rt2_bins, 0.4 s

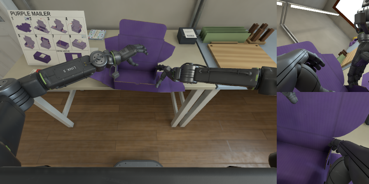R 552 -90 885, 2 64 -77, 99 -12 -8, 81, tips 13 -31 89, 19 110 89, 3 111 91, -10 111 88, -26 105 70. L 582 -11 987, 35 -62 -71, -35 61 -71, 57, tips 13 -4 104, 17 -74 106, 3 -75 105, -10 -74 102, -23 -76 91. Base. Head 0 55. Camera 124 0 1374, 57 0 -82, 0 -100 0

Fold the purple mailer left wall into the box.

0 129 133 128 129 126 127 0 128 128 128 128 128 129 128 128 128 128 128 128 128 128 128 134 134 127 128 128 128 73 128 128 128 128 128 128 128 128 128 128 128 128 128 128 128 128 128 128 128 128
